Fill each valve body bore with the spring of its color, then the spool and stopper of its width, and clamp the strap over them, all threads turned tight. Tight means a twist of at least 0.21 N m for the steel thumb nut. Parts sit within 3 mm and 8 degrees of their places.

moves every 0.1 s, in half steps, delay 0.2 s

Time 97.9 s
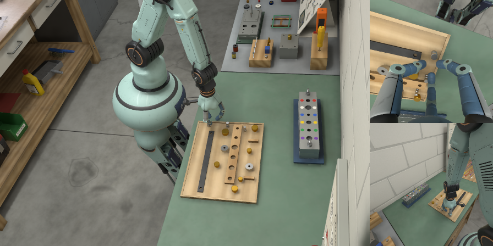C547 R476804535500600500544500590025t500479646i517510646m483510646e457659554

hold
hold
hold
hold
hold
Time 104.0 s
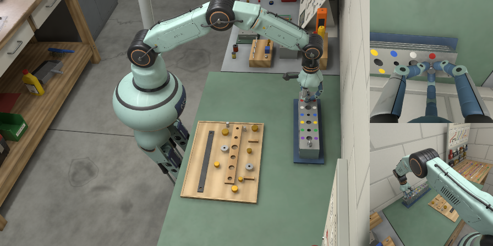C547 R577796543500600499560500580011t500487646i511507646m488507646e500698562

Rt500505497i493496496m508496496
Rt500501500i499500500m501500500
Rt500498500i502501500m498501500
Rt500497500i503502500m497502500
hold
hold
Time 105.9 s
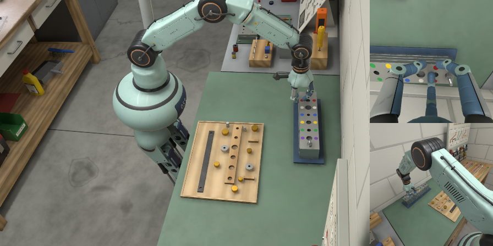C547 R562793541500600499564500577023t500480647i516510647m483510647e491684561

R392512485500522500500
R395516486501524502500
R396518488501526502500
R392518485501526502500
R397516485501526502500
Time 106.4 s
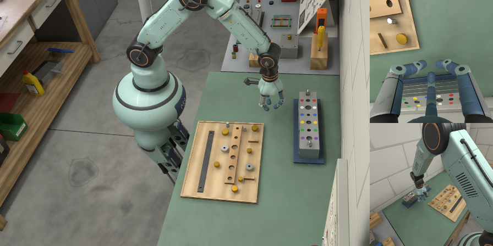C547 R533797537501600500579499561023t500480647i516510647m483510647e478671559

R397518485499526503500
R397518485499526503500
R400516488501524502500
R412514488500522500500
R431512490500520500500
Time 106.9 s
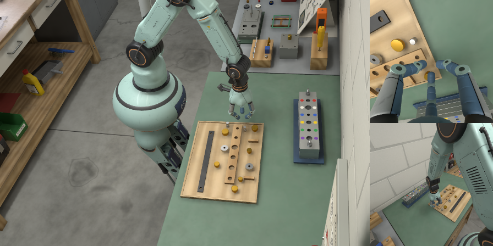C547 R504802533501600500591499540023t500480647i516510647m483509647e468664556

R453508493501518502500
R475504495499514503500
R490502499
hold
hold
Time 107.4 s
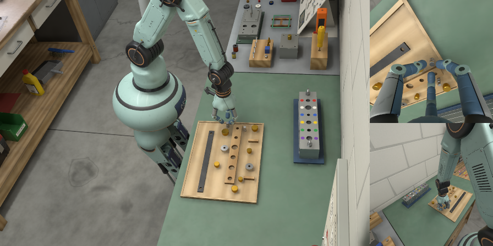C547 R493804532500600500596500527023t500480647i516510647m483509647e464663554

hold
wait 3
R501506502
R501514502
R501520502
R501524502
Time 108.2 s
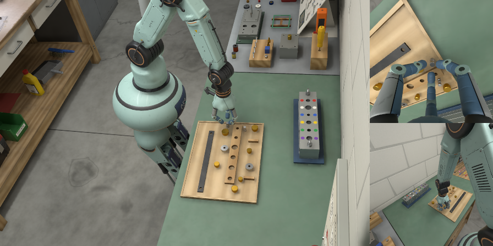C547 R493805532500600500596500527023t500480647i516510647m483509647e465664553

R501520502
R501512502
hold
R500502500
hold
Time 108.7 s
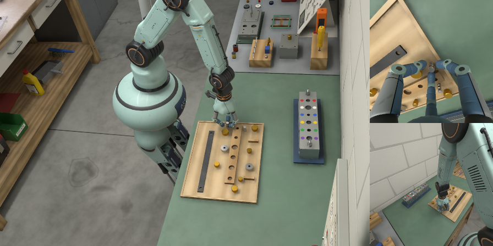C547 R493810532500600500596500527023t500480647i516510647m483509647e468666552

hold
Rt500505500i495497500m505497500
R500502500
Rt500505500i495497500m505497500
Rt500502500i498498499m503498499
Rt500505498i493495496m508496496
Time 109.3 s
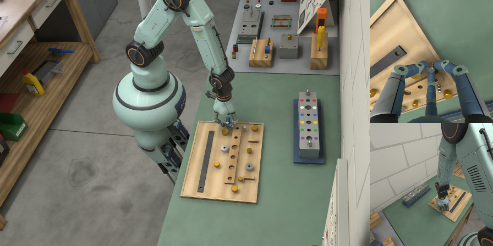C547 R493810532500600500596500527013t500485647i512507647m488507647e469667551

R502498499t500509495i488493492m513493492
R510486497t500511495i486492492m514492492
R521474493500498500500t500511495i486493492m514492492
R550466482500494500500t500511494i485492491m514492491
R575464471500488500500
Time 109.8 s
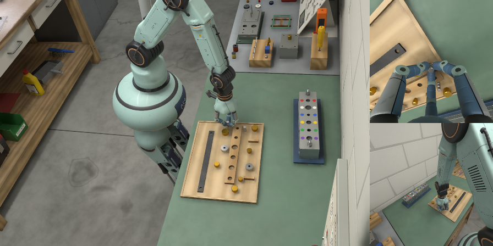C547 R496807531500600500596500528008t500487646i510506646m490506646e467665553

R592464464500484500500i486492492
R596466464500482500500
R595468465502480499500
R595472465502478499500
R596476464500478500500
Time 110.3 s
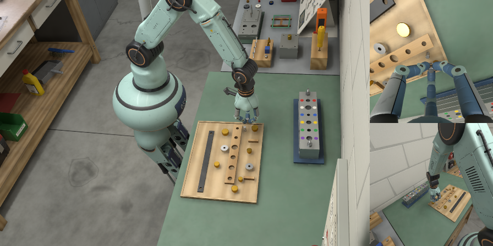C547 R519797522500600500591500542008t500487646i510506646m490506646e472669552

R600480462499478498500
R600484462499478498500
R603488463499476498500
R603494463499476498500
R598498463499478498500
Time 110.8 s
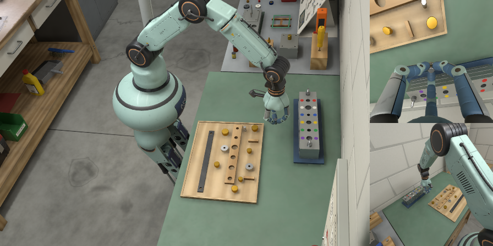C547 R546792512499600500580500561008t500487646i510506646m490506646e484682548

R592502464499480498500
R579504469499482498500
R557506479499484498500
R535506488499486498500
R517504493
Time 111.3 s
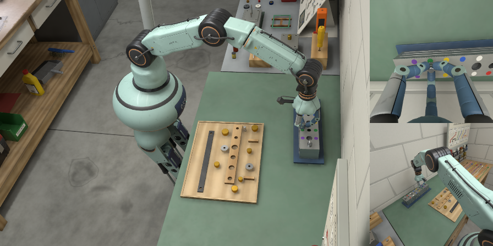C547 R568792504499600500567500574008t500487646i510506646m490506646e495703542

hold
R500498500
hold
hold
Rt500511494i485493491m514491491
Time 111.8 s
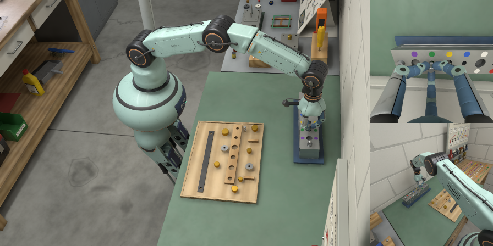C547 R570793503500600500565500576008t500487646i510506646m490506646e496706542

hold
hold
R503504501
R503510501
R503512501500498500500
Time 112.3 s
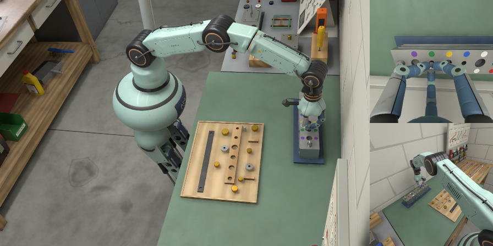C547 R570793503500600500565500576008t500487646i510506646m490506646e496706542

R500510500
R500510500
R500510500
R500506500
R500502500
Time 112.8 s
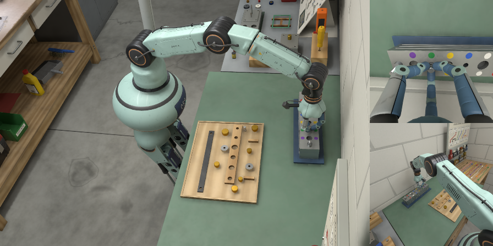C547 R570796503500600500564500577008t500487646i510506646m490505646e497708542

hold
hold
Rt500506497i493496496m507495496
Rt500501500i499500500m501500500
Rt500498500i502501500m498501500
Rt500497500i503502500m497502500
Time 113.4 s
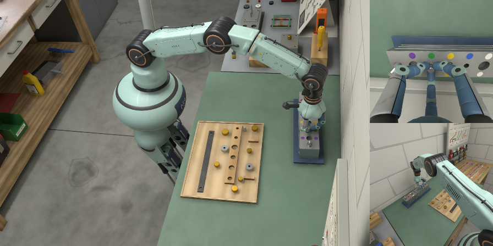C547 R570796503500600500564500577010t500487646i511506646m489506646e497708542

hold
hold
Rt500499500i502501500m498501500
Rt500499500m498501500
Rt500498500
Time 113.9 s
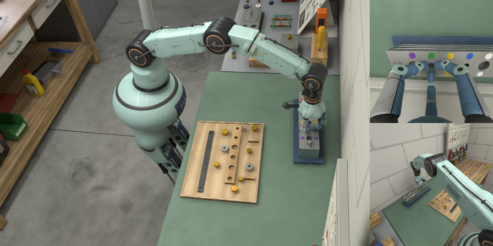C547 R570796503500600500564500577018t500483646i514509646m485508646e497708542

Rm499501500
Rt500499501i501500501
hold
R495494503
R482484505
R457482514500502500500
R423490526500506500500
R402502533500510500500
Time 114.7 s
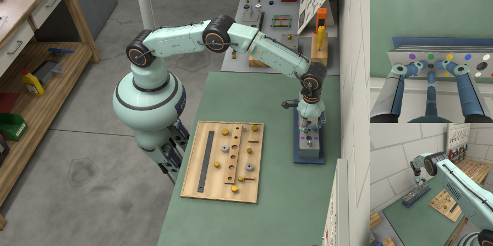C547 R567794504500600500564500577020t500482647i516509647m484509646e494700543

R394510535500512500500
R395518536501514502500
R395522536501516502500
R395524534501516502500
R395524534501514502500
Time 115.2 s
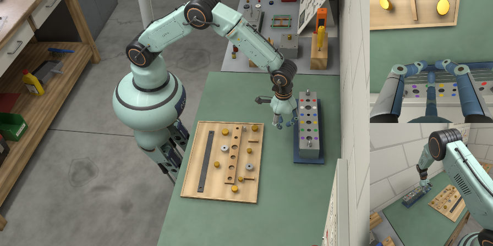C547 R541797513501600499572500569020t500482647i516509647m484509646e481679548

R403524534501514502500
R412522531501514502500
R429516525501514502500
R453510514501512502500
R474506507501508502500
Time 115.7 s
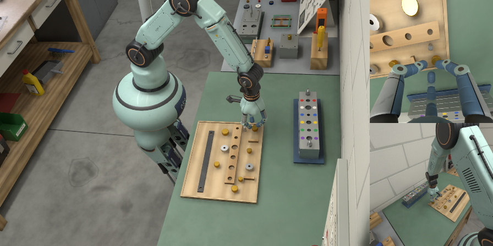C547 R515803522501600500581500559020t500482647i516509647m484509646e472670550

R490504503
hold
hold
hold
hold
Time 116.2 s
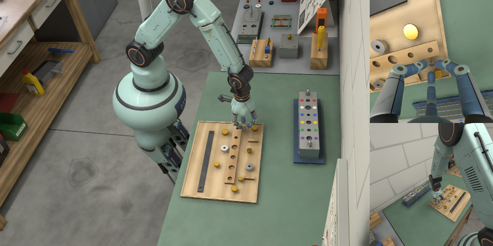C547 R510804524500600500584500554020t500482647i516509647m484509646e471669551

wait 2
R500504500
R500510500
R500516500
R500518500
R500516500
R500510500
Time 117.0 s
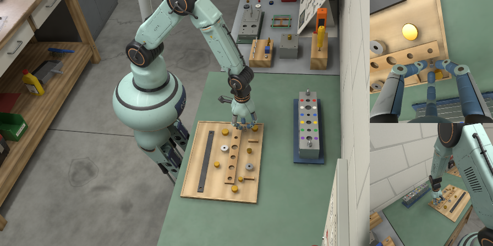C547 R510807524500600500584500555020t500482647i516509647m484509646e473671549

hold
hold
hold
R500502500t500506500i495497500m504498500
R500504500
Rt500506499i495497499m504498500
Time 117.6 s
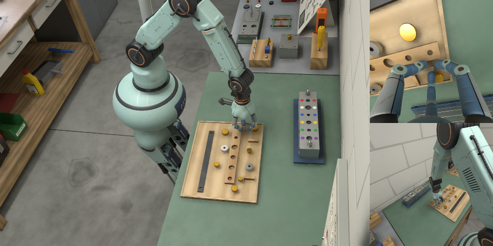C547 R510808524500600500584500555018t500483647i515508647m485509646e474672549

Rm504498500
Rt500504498i495498497m504498498
R500496500t500508496i490494494m509495494
R503484501t500512494i484491491m514491491
R510470501500498500500i485491491m514491491
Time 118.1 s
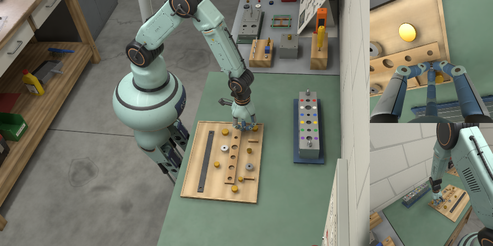C547 R510809524500600500584500554007t500489646i510505646m489506646e474672549

R536456499500496500500t500511494i485492491
R564450497500492500500
R586458499500490500500
R596470501500490500500m514492491
R599478499500488500500
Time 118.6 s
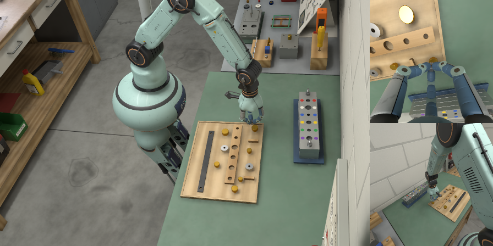C547 R523798523500600500581500559006t500490646i509505646m489506645e474670553

R601480498500488500500
R602482499502488499500
R600484500501486497500
R602484499499486498500
R599488499499488498500
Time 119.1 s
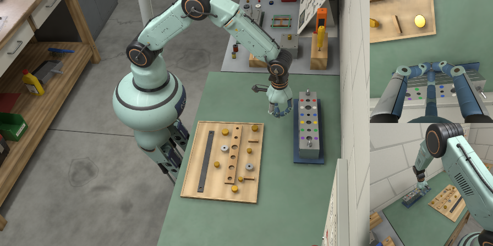C547 R550792523500600501573500568006t500490646i509505646m490506645e485681553

R590494499499488498500
R574500499499490498500
R552504499499490498500
R530508500501492497500
R513506500
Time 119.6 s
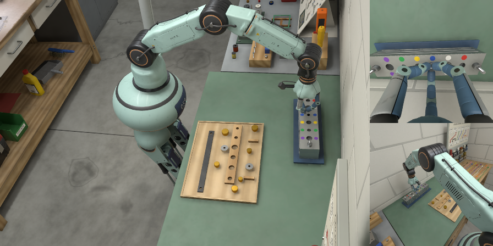C547 R571791523499600500566500575006t500490646i509505646m490506645e496697552

R504502500500498500500
hold
hold
hold
hold
Rm514493492
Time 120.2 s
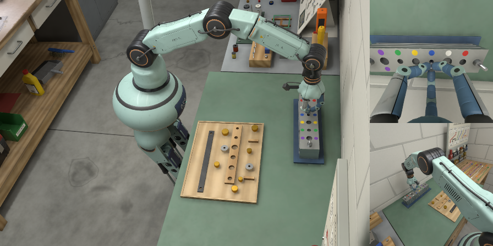C547 R573791523500600500564500577006t500490646i509505646m490506645e498699552

hold
hold
R497506499
R497512499
R498514501
R500514500
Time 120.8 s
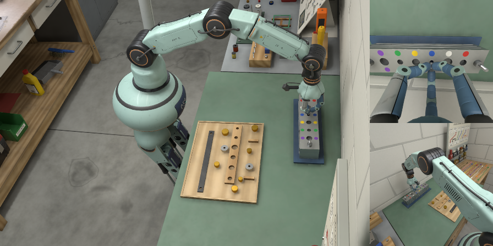C547 R573793523500600500564500577006t500490645i509505646m490506645e498699552

R500514500
R500512500
hold
R500502500
hold
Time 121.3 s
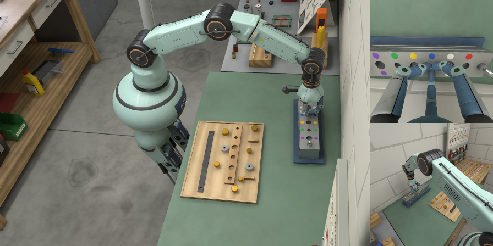C547 R573796523500600500564500577006t500490645i509505646m490506645e498701552

hold
Rt500506497i492496496m507496496
Rt500499500i499500500m501500500
Rt500498500i502501500m498501500
Rt500496500i503502500m497502500
Rt500492500i507504500m494504500
Ri507504500m494503500
Rm497502501
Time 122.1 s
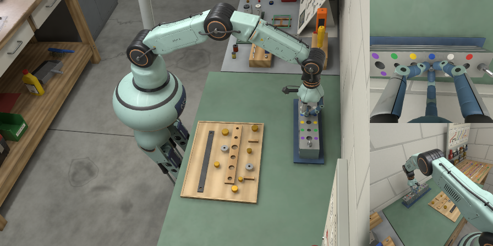C547 R573796523500600500564500577012t500486646i512507646m487508646e498701552

Rt500498501
Rm500500501
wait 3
R495496496
R487486489
R467482472
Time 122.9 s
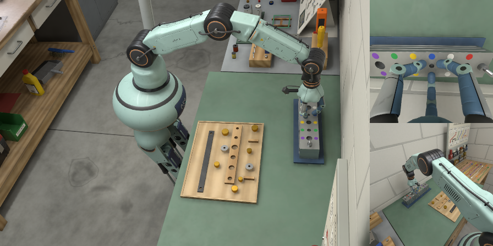C547 R573796523500600500564500577025t500480647i518510646m483510647e498700552

R442486452500502500500
R426494438500504500500
R418502433500504500500
R417508431500504500500
R420510432500506500500
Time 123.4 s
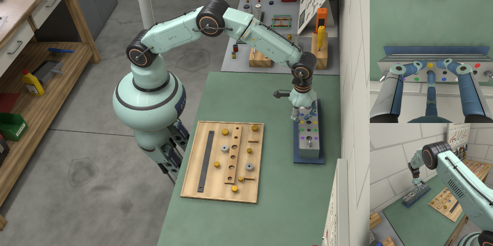C547 R559793511501600500565500576025t500480647i518510646m483510647e489690546

R421514434501508502500
R421516434501508502500
R418518433500506500500
R420516432498506501500
R420516432498508501500
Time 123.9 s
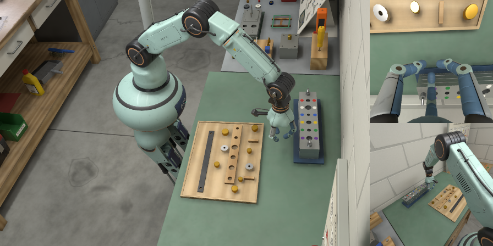C547 R537797493501600501570499572025t500480647i518510646m483510647e480685536

R422516435500508500500
R422516435500508500500
R420518432499506503500
R427516437499506503500
R436514444500506500500
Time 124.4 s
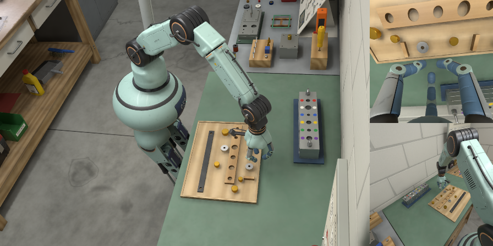C547 R515801475501600500575499567025t500480647i518510646m483510647e470685526

R448512458500506500500
R464508472498506501500
R480504484
hold
R499500498
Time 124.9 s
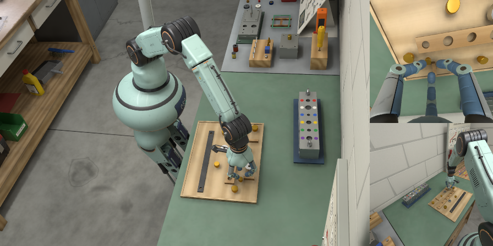C547 R501804463500600500578500563025t500480647i518510646m483510647e465687520

hold
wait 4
R500506500
R500512500
R500520500
R500524500
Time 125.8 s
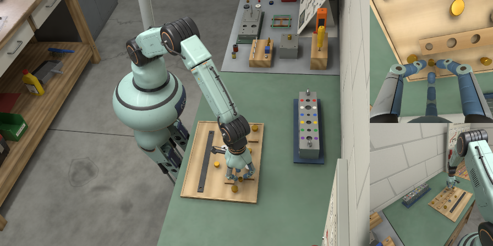C547 R500805463500600500578500563025t500480647i518510646m483510647e465688519

R500520500
R502512499
hold
hold
hold
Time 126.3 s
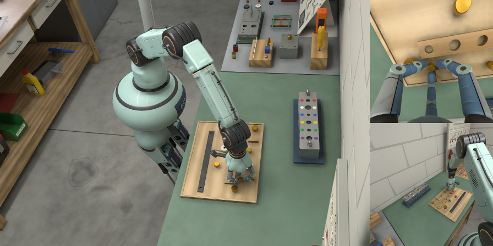C547 R500810463500600500578500563025t500480647i518510646m483510647e466690518

R498502501t500506500i497498501m505497500
hold
R500502500t500505499i496498500
Rt500501499i498499499m502499499
Rt500505498i494497497m506496497
R500498500t500508497i490495495m510494494
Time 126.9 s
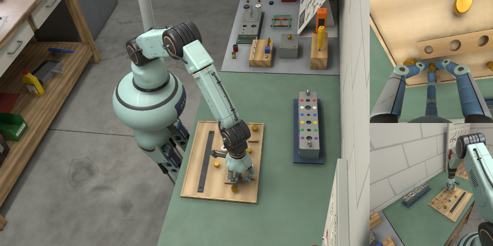C547 R500810463500600500578500563016t500485647i515508647m487508647e466690518

R500482500t500509496i489494494m512493493
R503462501i489494494
R512436509m511494494
R525420521500498500500
R546426539500496500500t500508496
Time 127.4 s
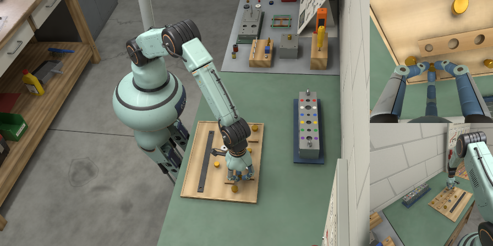C547 R501805463500600500578500562012t500487646i513508646m488507646e465686521

R563448554501494502500
R574474562501494502500
R581492565502494499500t500509496i488493494m512493493
R582500567502494499500
R582502567500494500500m513493493
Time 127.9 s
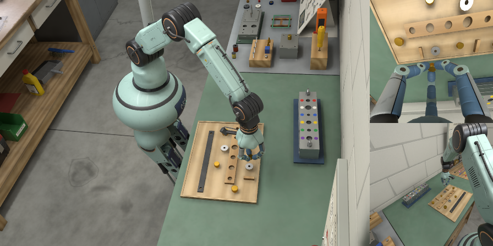C547 R516791476500600500575500566012t500487646i513508646m488507646e470680531

R579502566500494500500
R580502568502494499500
R580502568502494499500
R582502567499494498500
R579502566499494498500
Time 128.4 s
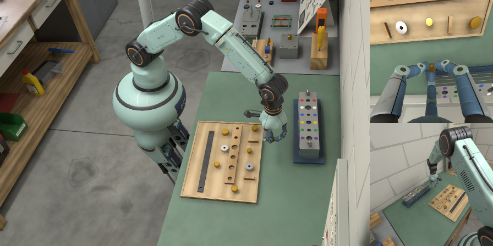C547 R539791494499600500571500570012t500487646i513507646m489507646e481684540

R579502566502494499500
R581502565502494499500i488494494m512493494
R579502566500494500500
R572502561499496498500
R562504551499496498500t500508496i489494495m511494494
